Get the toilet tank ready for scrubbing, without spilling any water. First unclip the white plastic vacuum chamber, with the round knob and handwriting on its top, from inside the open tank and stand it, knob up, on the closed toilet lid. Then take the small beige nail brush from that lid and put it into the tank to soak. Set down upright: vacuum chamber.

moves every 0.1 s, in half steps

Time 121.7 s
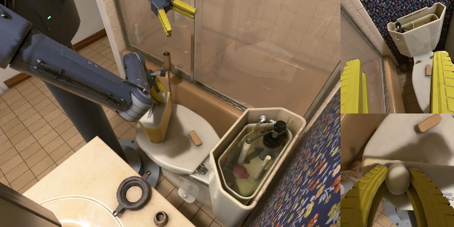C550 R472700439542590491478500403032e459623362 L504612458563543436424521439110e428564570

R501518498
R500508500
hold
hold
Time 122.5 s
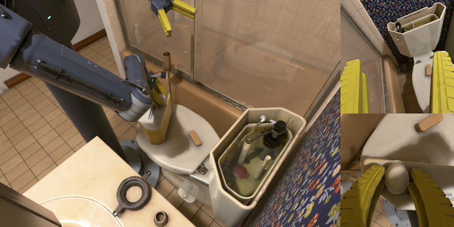C550 R472701439542590490478500402052e459624363 L504612458563543436424521439110e428564570

hold
hold
hold
hold
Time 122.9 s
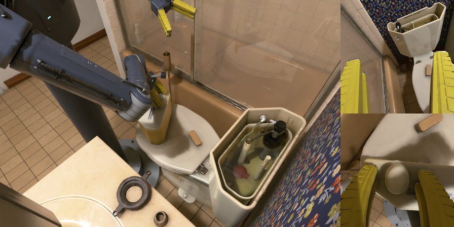C550 R472702439542590490478500402070e459624363 L504612458563543436424521439110e428564570

R497474500
R494444501500502500500
R498422496503506500500e513492485
R506414487503512500500e515492479
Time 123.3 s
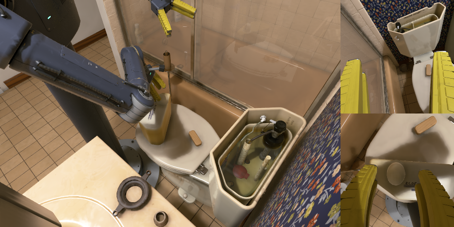C550 R471688439542590491475502403070e460623361 L504612458563543436424521439110e428564570

R529436469506522499500
R550468452510530500500
R565492443512534501500
R568502440512536501500
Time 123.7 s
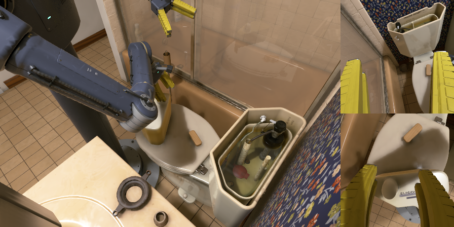C550 R482682428539591489454508412070e463621351 L504612458563543436424521439110e428564570

R568506440510536500500
R568508440510534500500
R567510442513534499500
R566510441513534499500
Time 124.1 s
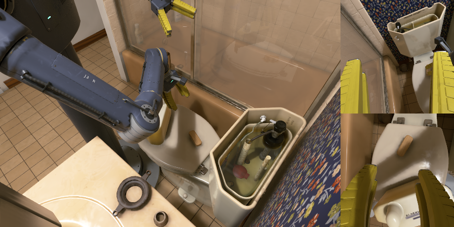C550 R497684415535593487432515428070e465619340 L504612458563543436424521439110e428564570

R566512441512534501500
R563512444512532501500
R553510452510526500500
R541506463507520497500
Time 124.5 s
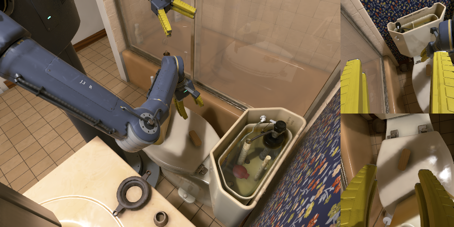C550 R510686404532594487418520446070e466617331 L504612458563543436424521439110e428564570

R523502482504512498500
hold
hold
R500500500
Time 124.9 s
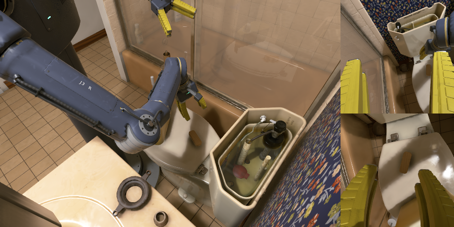C550 R512687403532594487416521450070e466617330 L504612458563543436424521439110e428564570

R500506500
R500526500
R500552500
R500572500500502500500
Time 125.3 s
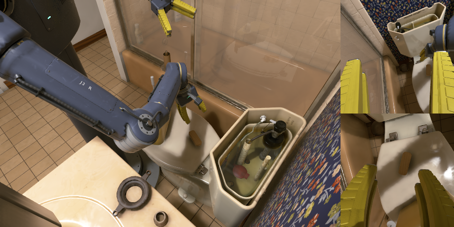C550 R512695402532594486416521450070e465618331 L504612458563543436424521439110e428564570

R500584500e489514526
R500588503
R502588501
R499588502502502501500
